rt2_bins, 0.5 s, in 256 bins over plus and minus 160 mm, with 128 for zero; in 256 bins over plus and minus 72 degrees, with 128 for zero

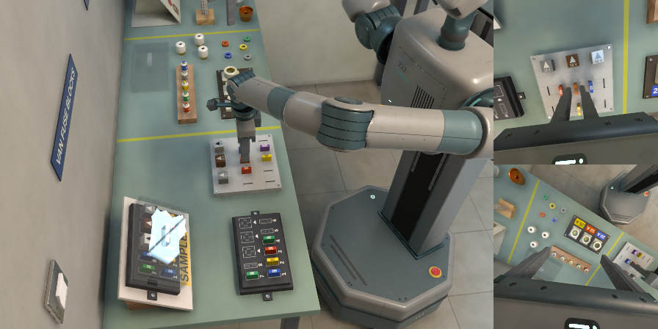R 437 -540 299, 0 0 -100, 0 100 0, 128. L 543 -177 60, 0 0 -100, -35 -94 0, 22. Camera 968 679 1174, -29 -57 -77, -89 46 -1

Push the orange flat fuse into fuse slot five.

0 128 128 128 128 128 128 0 128 128 113 128 128 128 212
